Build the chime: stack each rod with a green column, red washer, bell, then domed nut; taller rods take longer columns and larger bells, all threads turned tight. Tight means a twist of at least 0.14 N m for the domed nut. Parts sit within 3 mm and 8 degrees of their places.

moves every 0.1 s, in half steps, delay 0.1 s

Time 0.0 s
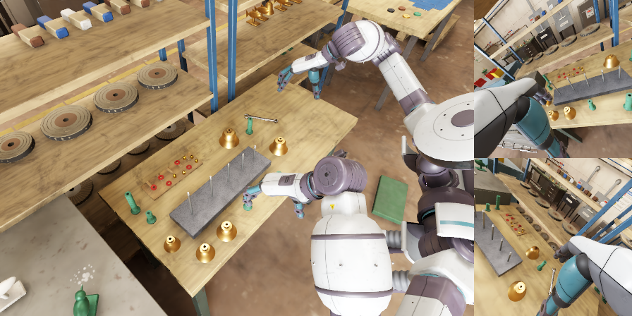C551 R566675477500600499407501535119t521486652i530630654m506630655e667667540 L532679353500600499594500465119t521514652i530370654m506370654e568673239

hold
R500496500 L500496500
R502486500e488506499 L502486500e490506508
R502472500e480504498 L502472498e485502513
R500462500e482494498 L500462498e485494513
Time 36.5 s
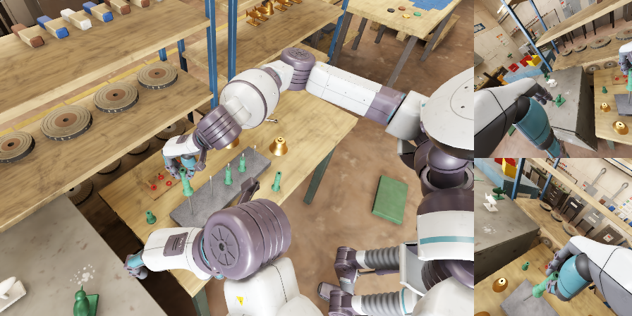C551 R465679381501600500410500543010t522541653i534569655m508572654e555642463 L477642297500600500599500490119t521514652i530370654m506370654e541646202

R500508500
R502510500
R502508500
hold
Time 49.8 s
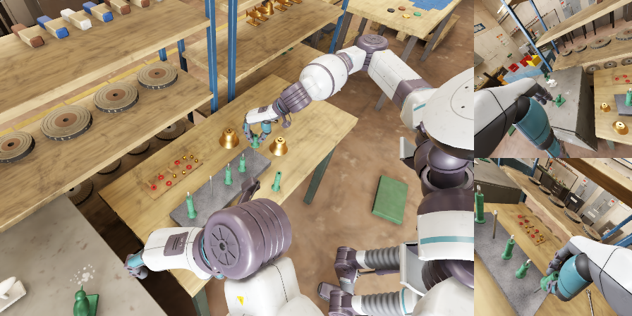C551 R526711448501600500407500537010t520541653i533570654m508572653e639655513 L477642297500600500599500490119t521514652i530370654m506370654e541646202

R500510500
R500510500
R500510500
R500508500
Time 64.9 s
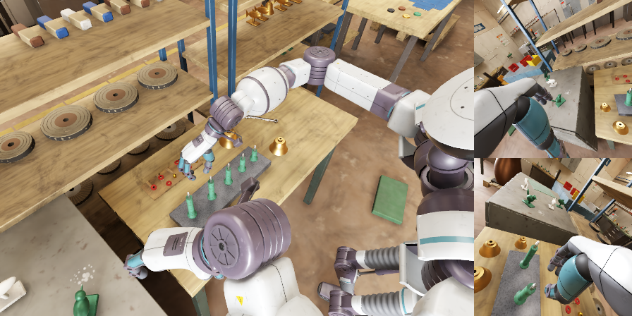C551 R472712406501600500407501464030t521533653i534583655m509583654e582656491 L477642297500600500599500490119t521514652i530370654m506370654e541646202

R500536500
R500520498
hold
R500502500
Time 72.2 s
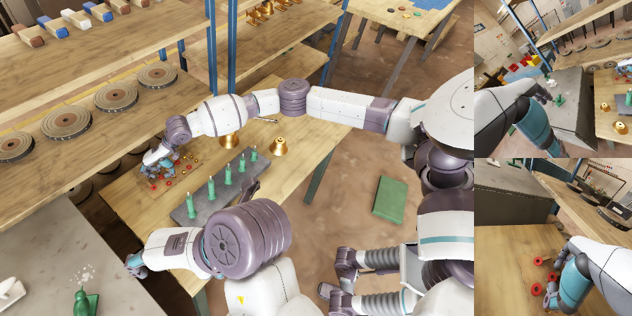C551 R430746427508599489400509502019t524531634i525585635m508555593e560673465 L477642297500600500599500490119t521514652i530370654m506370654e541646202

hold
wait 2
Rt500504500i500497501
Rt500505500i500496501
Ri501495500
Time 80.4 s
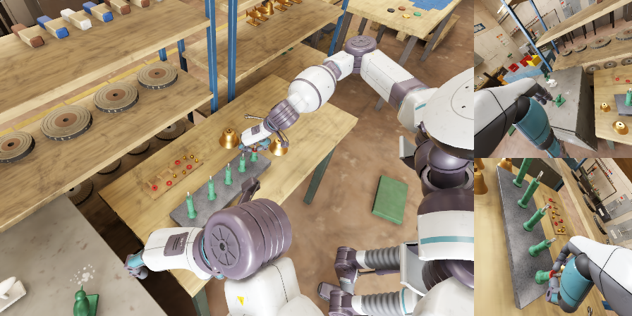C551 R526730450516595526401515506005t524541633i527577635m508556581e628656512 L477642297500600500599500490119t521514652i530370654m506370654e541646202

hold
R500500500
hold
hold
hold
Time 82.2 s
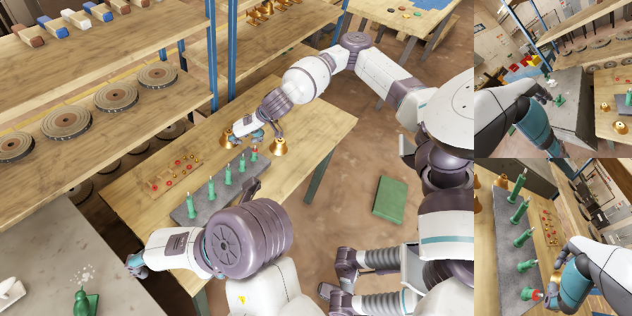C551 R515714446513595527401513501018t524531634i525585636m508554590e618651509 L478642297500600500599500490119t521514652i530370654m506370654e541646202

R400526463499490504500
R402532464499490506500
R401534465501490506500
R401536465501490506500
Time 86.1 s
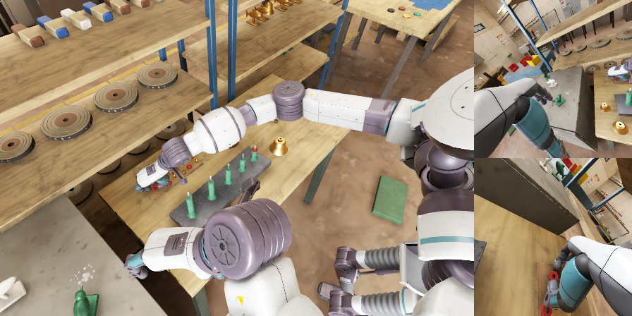C551 R425748415493597525404500472012t525535634i526581636m508555593e554672458 L477642297500600500599500490119t521514652i530370654m506370654e541646202

Ri500495500
Rt499502500i500495500
Rt499503500i500495500
Rt500500499i500499500
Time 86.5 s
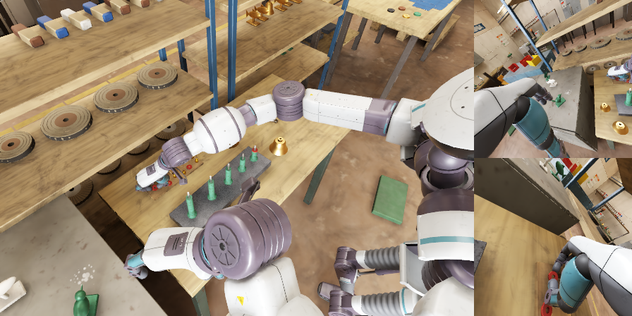C551 R425748415493597524404500472008t524537634i526576636m508555593e554672458 L477642297500600500599500490119t521514652i530370654m506370654e541646202

Ri501498498
Rt501503498i501496497m500500497
Rt501505498i501494497m500499496
Rt500504499i500496499
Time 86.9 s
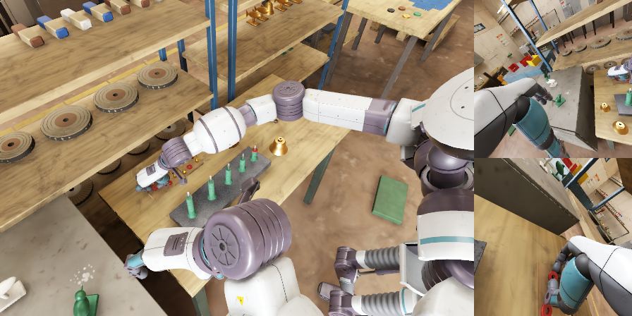C551 R425748415493597525404500472007t524537633i527574635m508555591e554672458 L477642297500600500599500490119t521514652i530370654m506370654e541646202

Ri500497500m500500496
Rt500503499i500498500m500500496
Rm500500496
R500492500m500500497
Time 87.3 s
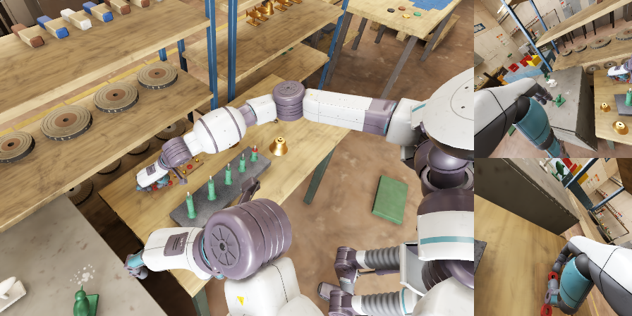C551 R425748415493597525404500472007t524537634i527574635m508554586e554672458 L477642297500600500599500490119t521514652i530370654m506370654e541646202

R500482500
R502464500
R506446501
R515422505498502498500
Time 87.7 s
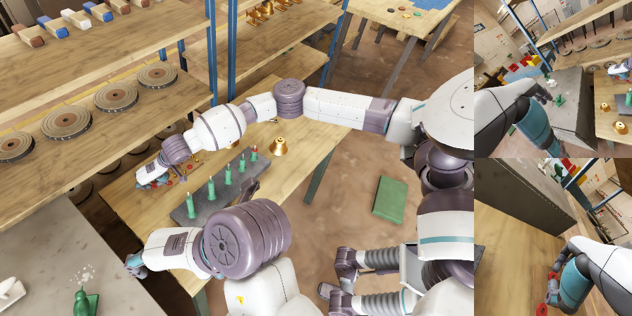C551 R425743415493597525404500472007t524537634i527574635m508554584e554670459 L477642297500600500599500490119t521514652i530370654m506370654e541646202

R529408509495502497500
R546404512493504494500
R565416519492506492500t501504498
R583432525488506489500i501497499m500501498
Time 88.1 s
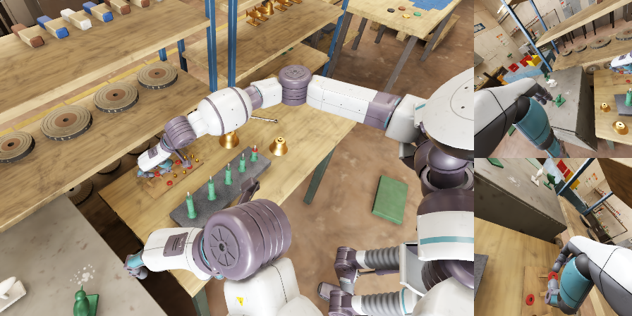C551 R432724416495598521403501474007t524537634i527574635m508554584e558661466 L477642297500600500599500490119t521514652i530370654m506370654e541646202

R596450528486506489500t501505498m500501497
R602468529484508488500t501506498i501496498
R604482530485508486500i500495498m500501497
R594492527485508486500
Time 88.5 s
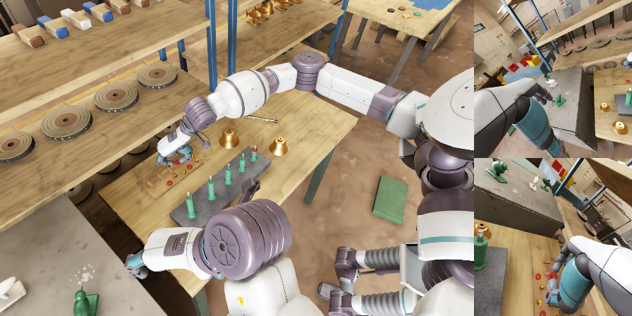C551 R453714421502599512402505479007t525537634i527574635m509555581e571656481 L477642297500600500599500490119t521514652i530370654m506370654e541646202

R581500522486506489500t500506497
R564504516490506492500
R554504514492504492500
R562504516490504492500e546498531
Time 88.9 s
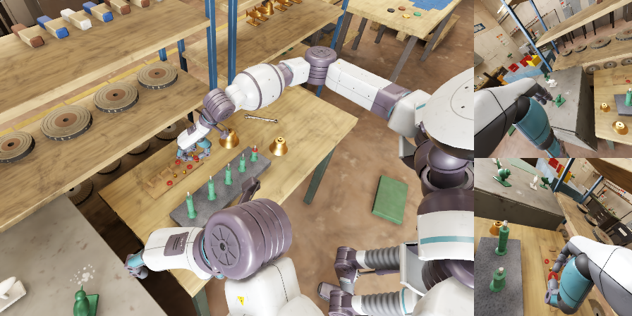C551 R469714425508600503402508482007t525537634i527573635m509556579e584657492 L478642297500600500599500490119t521514652i530370654m506370654e541646202

R577506521488506491500e566500542
R594508527486508491500e582502547
R606510530484508490500
R608510530482508490500
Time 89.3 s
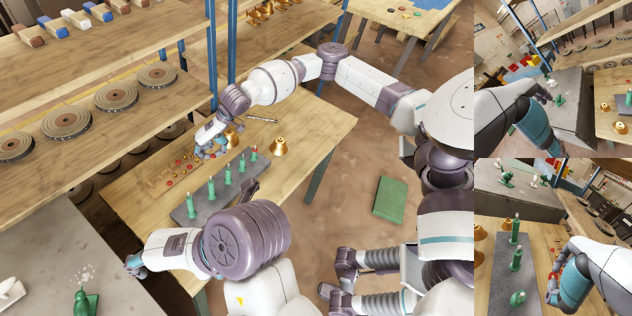C551 R486715429513599494402512486007t524537634i527573635m509556579e597657500 L477642297500600500599500490119t521514652i530370654m506370654e541646202

R604510530482508488500
R589508524484506488500
R572506518488506491500
R548504513491504494500
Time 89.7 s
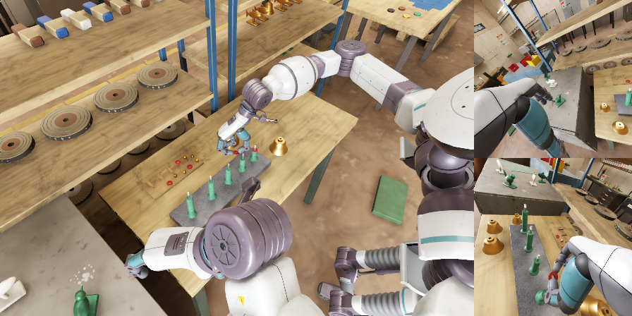C551 R507717434518597482402517489007t524537634i527573635m509556579e617658508 L478642297500600500599500490119t521514652i530370654m506370654e541646202

R527504508t501505497i501497499
R512504503
R504502501498500498500t500503498i500499500m500499501
R502500500m500499502
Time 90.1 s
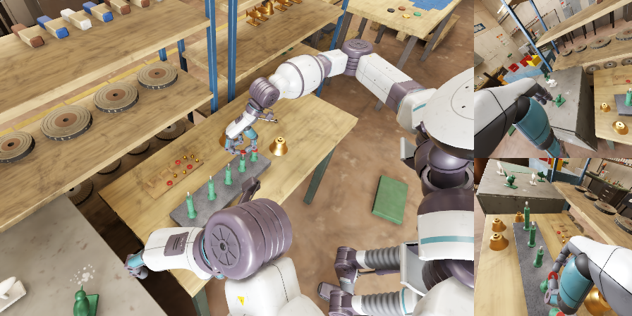C551 R512717435520596479402518490008t525537633i527574635m509556579e624658510 L478642297500600500599500490119t521514652i530370654m506370654e541646202

Rm500499503
Rm500500503
hold
hold
R500504500
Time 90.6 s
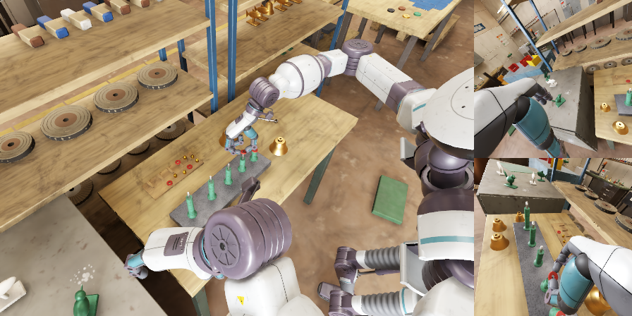C551 R513717435520595478402519490008t524537633i527574636m509555583e625658511 L478642297500600500599500490119t521514652i530370654m506370654e541646202

R500508500
R500512500
R500512500
R500512500
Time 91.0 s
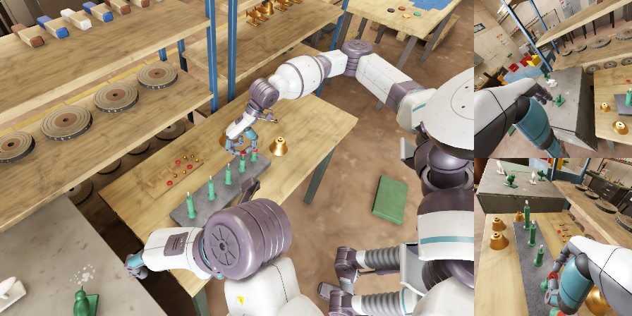C551 R513718435520595478402519490008t524537633i527574636m509555583e625659510 L477642297500600500599500490119t521514652i530370654m506370654e541646202

R500512500
R500512500
R500512500e500498500
R500512500e500498500
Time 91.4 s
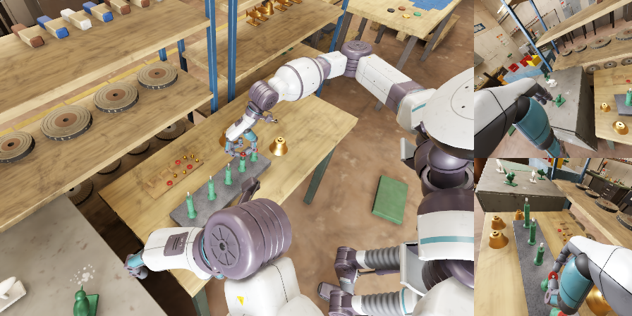C551 R513721435520595478402519490008t524537633i527574636m509555583e625660510 L477642297500600500599500490119t521514652i530370654m506370654e541646202

R500510500e502500500
R500512500
R500512500
R500512500
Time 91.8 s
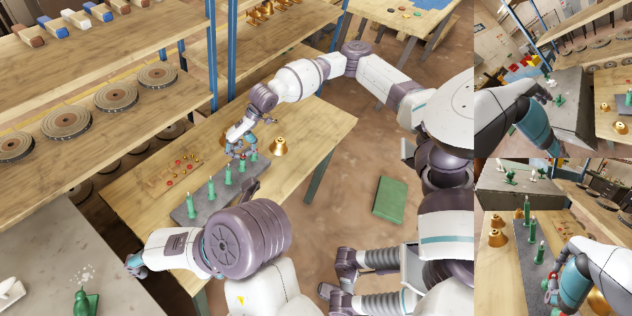C551 R513723435520595478402519490008t524537633i527574636m509555583e625660510 L477642297500600500599500490119t521514652i530370654m506370654e541646202

R500510500
R500512500
R500512500
R500510500
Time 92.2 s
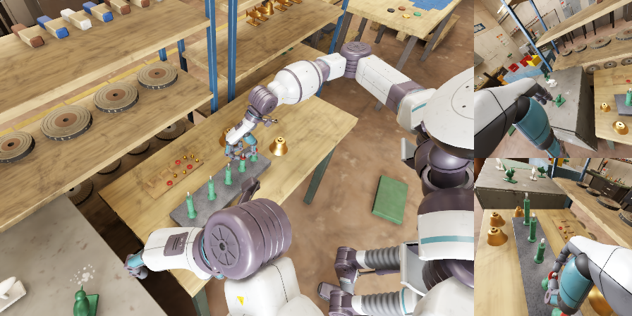C551 R513726435520595478402519490008t524537633i527574636m509555583e625661510 L477642297500600500599500490119t521514652i530370654m506370654e541646202

hold
Rt501503499i501497498
Rt501504499i501496498
Rm500500498
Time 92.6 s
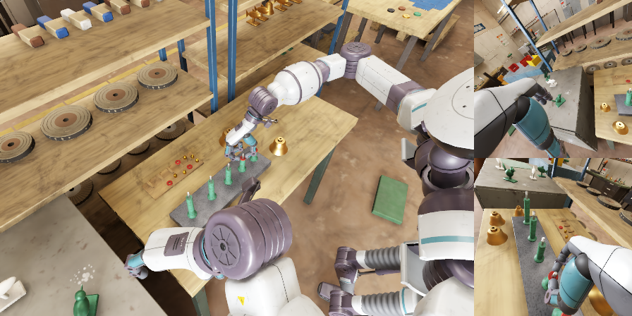C551 R513727435520595478402519490008t525537633i527575636m509555583e624661510 L478642297500600500599500490119t521514652i530370654m506370654e541646202

R500500500m500500497
hold
Rt500505499m500500498
hold
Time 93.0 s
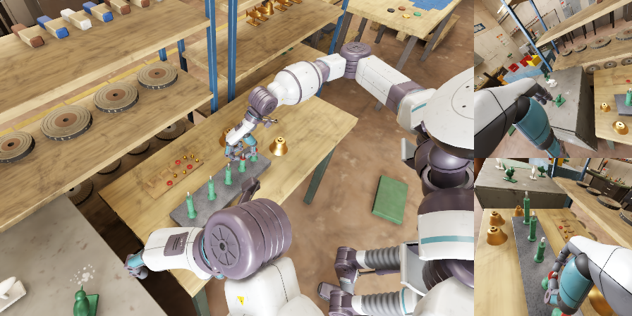C551 R513727435520595478402519490008t525537633i527574635m509555580e624661510 L477642297500600500599500490119t521514652i530370654m506370654e541646202

R500502500t500503499i500497499
Rt500501500i500499500
R500504500t500499500i500501500m500500501
hold
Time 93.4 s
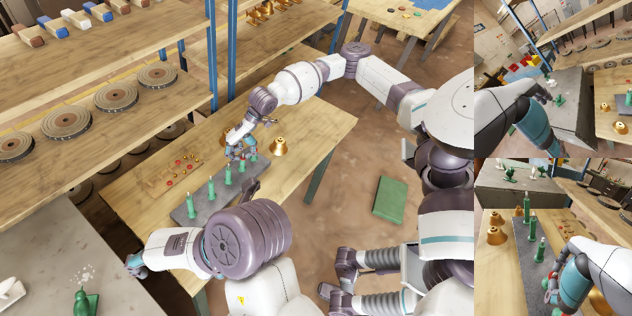C551 R513727435520595478402519490008t525537633i527574635m509555579e624661510 L478642297500600500599500490119t521514652i530370654m506370654e541646202

R500500500t500498500i500501500
R500488500t500498500i500501500
R500472500t500495500i499504499
R496454501t500493500i499509499m500499505
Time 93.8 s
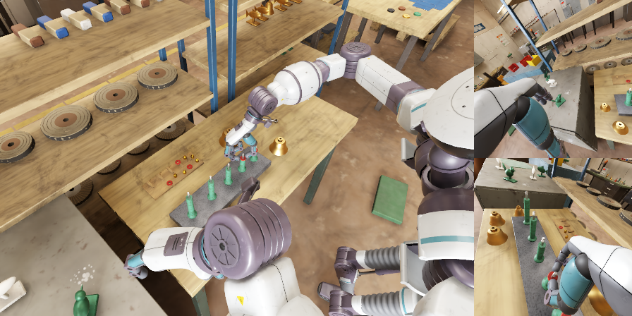C551 R513726435521595478402519490010t525535633i527576636m509555580e625661510 L477642297500600500599500490119t521514652i530370654m506370654e541646202

R485448501502498502500t500495500i499509500m500499508
R465462502505496505500t499499500m500499509
R441486505507494506500m500500507
R416514508508492508500m500500505e437504480
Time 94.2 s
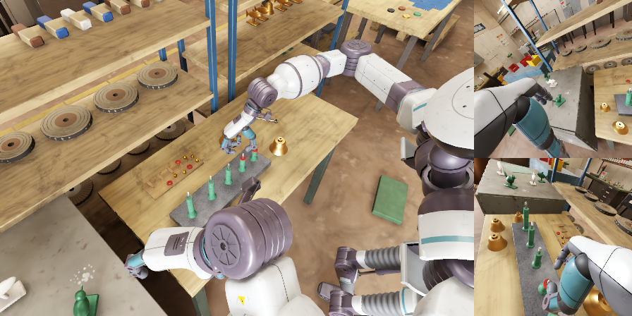C551 R509717436519596480402517489020t524529633i526585635m509554588e622659510 L478642297500600500599500490119t521514652i530370654m506370654e541646202

R406532508510490510500t500501500
R414540507510490510500
R431538507508492510500
R450530505506496508500
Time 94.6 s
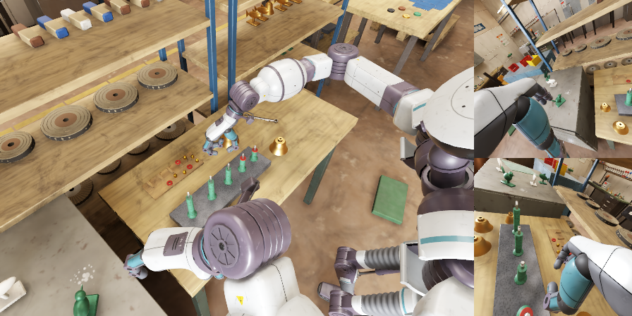C551 R491722438515598487402512483019t524530633i525586635m509554592e609661505 L477642297500600500599500490119t521514652i530370654m506370654e541646202

R458526505505496507500
R449532507506494510500
R433542505506494510500
R419550506508492510500
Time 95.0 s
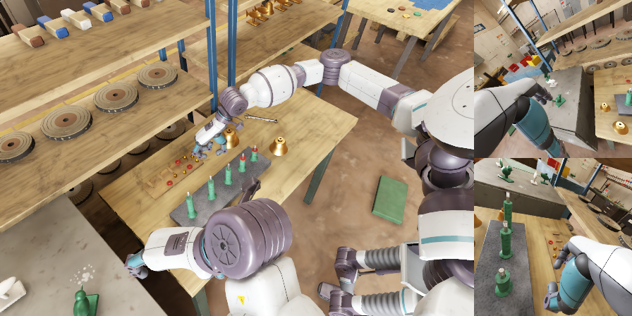C551 R480728439510599492402508480019t524531633i525586635m509554593e601665501 L478642297500600500599500490119t521514652i530370654m506370654e541646202

R412552507510492512500e446520465
R423548507508492512500
R441538505506494510500
R462524504505496507500
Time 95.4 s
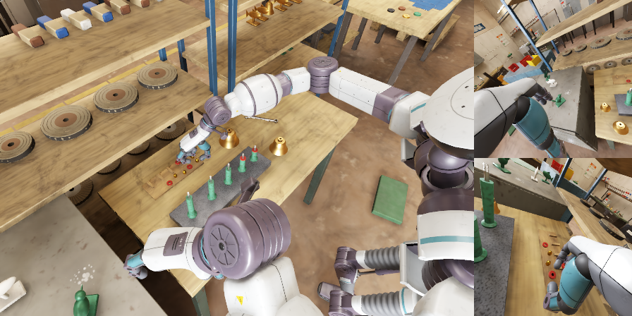C551 R463739441504600498403503474019t524531633i525586635m509554593e590669494 L477642297500600500599500490119t521514652i530370654m506370654e541646202

R479512503503498507500
R491506504
R496502501502500502500
hold
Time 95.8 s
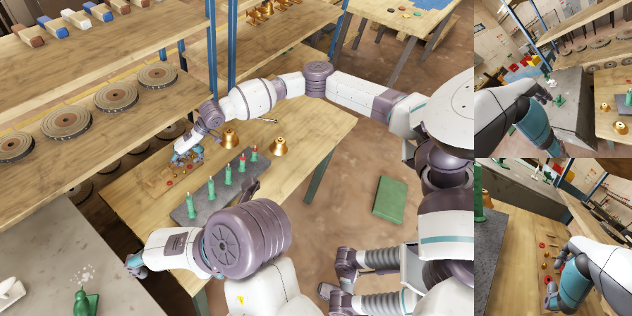C551 R457742442500600500404500472019t524531633i525586635m509554593e587671491 L477642297500600500599500490119t521514652i530370654m506370654e541646202

hold
hold
hold
hold
R500508500500496500500
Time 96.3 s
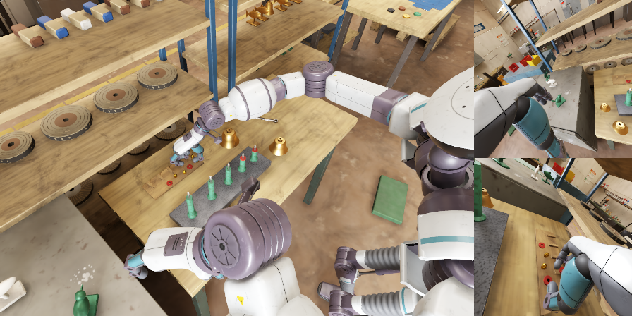C551 R457742442500600500404500472019t524531633i525586635m509554593e586671491 L477642297500600500599500490119t521514652i530370654m506370654e541646202

R498514498500494500500e497496497
R498522489500492500500e482454498
R498522498500492500500e472408498
R501522506e478424497
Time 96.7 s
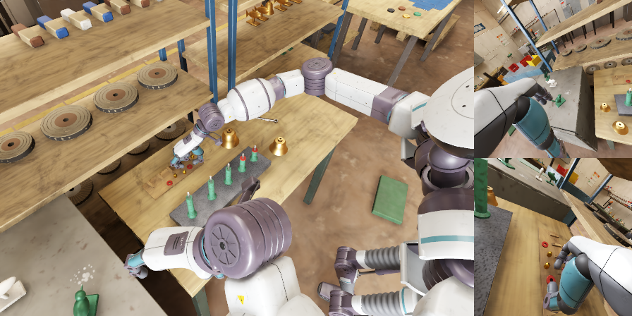C551 R457746441500600500405500468019t524531633i526586635m509554593e585668491 L478642297500600500599500490119t521514652i530370654m506370654e541646202

R500516508e490468498
Re498498500
hold
R500500502
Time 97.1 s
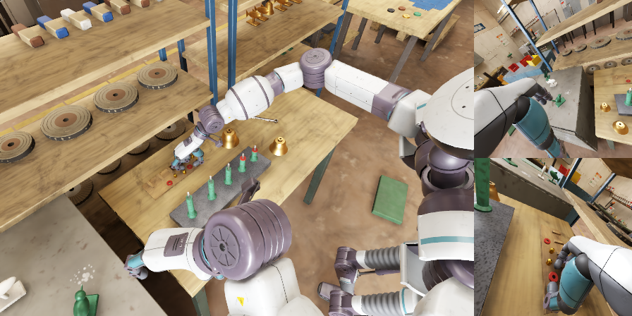C551 R457748442500600500406500467019t524531633i526586635m509554593e582659490 L477642297500600500599500490119t521514652i530370654m506370654e541646202

hold
hold
hold
Rt500503500i500497500e493480496
Rt500505500i500495500e489462495
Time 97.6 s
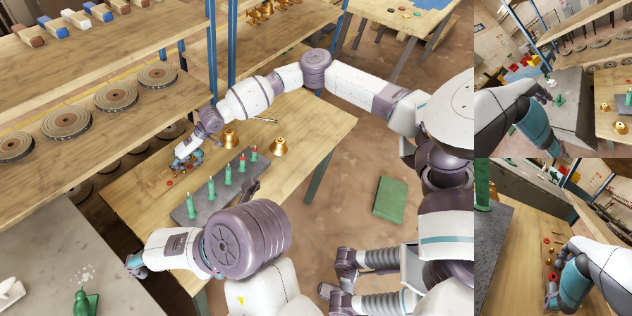C551 R457749442500600500406500467019t524531633i526586635m509554593e582659490 L477642297500600500599500490119t521514652i530370654m506370654e541646202

hold
Ri501495500
R500500500i500495500
Rt500501500i501495500
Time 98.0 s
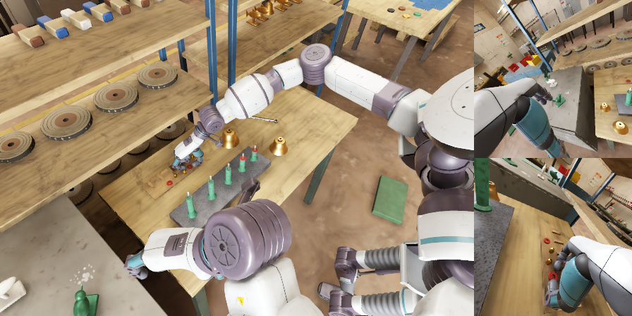C551 R457748442500600500406500467012t524535633i526581635m509554593e580654490 L477642297500600500599500490119t521514652i530370654m506370654e541646202

Rt500502500i500495500
Rt500503500i500495500
Rt500503500i500495500
Rt500499500i500499500
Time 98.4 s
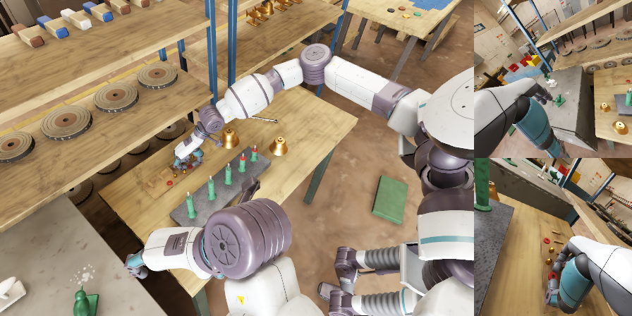C551 R457749442500600500406500467007t524537633i527575635m509554593e580654490 L477642297500600500599500490119t521514652i530370654m506370654e541646202

Rt500501499i500498499m500500499
Rt501503498i501498498m500500497
Rt501505498i501496498m500499496
Rm500500496
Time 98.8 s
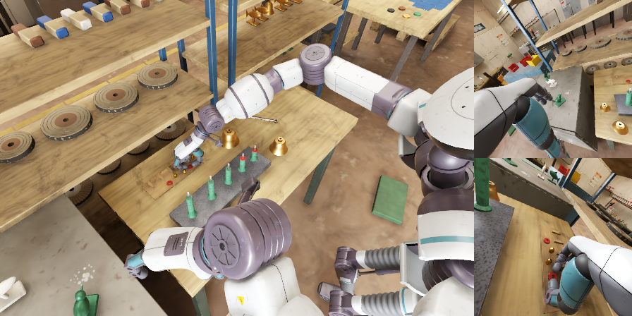C551 R457749442500600500406500467007t524537633i527574635m509554591e580654490 L477642297500600500599500490119t521514652i530370654m506370654e541646202

Rm500500496
R500492500t500505498i500495498m500500496
R500482500t501506498m500500496
R500462498t501507498i501494498m500500496
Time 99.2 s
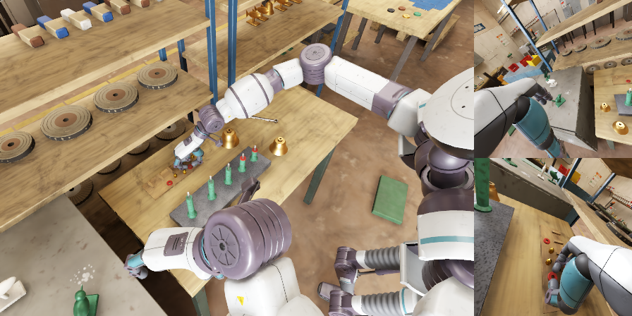C551 R457748442500600500406500467006t524537633i527574635m509554585e580654490 L477642297500600500599500490119t521514652i530370654m506370654e541646202

R502446498e505464505
R507422497500502500500m500500497e514454511
R514402493500504498500e521446515
R528396486500508498500m500501497e529442519
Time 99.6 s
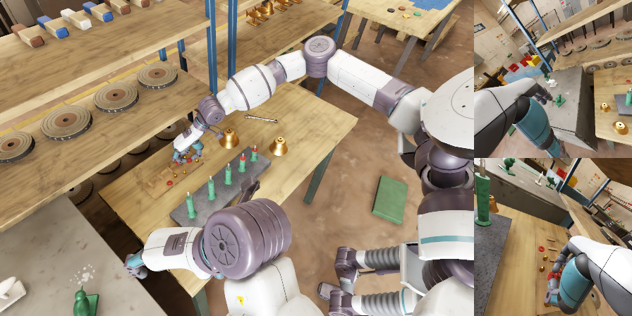C551 R458734442499600500405500468006t524538633i527574636m509554581e582647491 L477642297500600500599500490119t521514652i530370654m506370654e541646202

R542400479500512500500e534434520
R560418472500516500500
R570438464500520498500
R567464466500518498500
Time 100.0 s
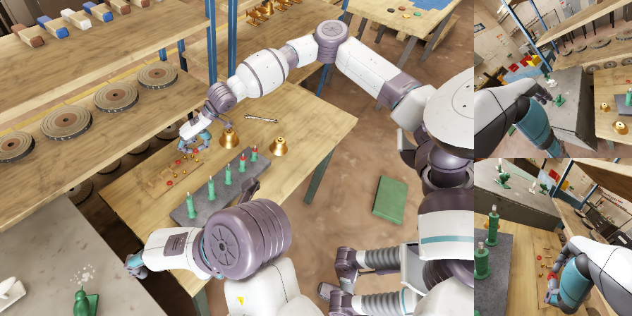C551 R468715437499600500403499477006t524538633i527574636m509555579e589634496 L477642297500600500599500490119t521514652i530370654m506370654e541646202

R556484470500516498500
R547498474498514498500
R543502475498512498500
R556502470500516500500e517492508
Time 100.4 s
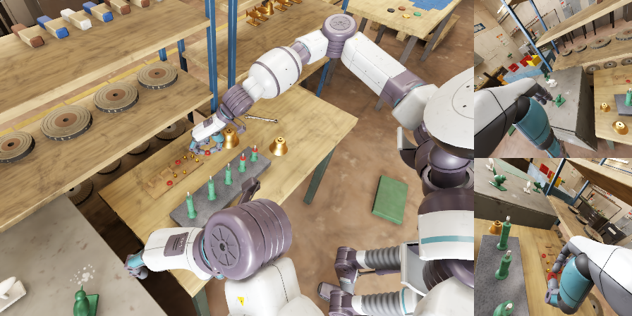C551 R479712430500600500401500489006t524538633i527574636m509555579e596631499 L477642297500600500599500490119t521514652i530370654m506370654e541646202

R570502462500520500500e517494508
R572500461500520500500e518496510
R565502467500518498500
R542500477500512498500
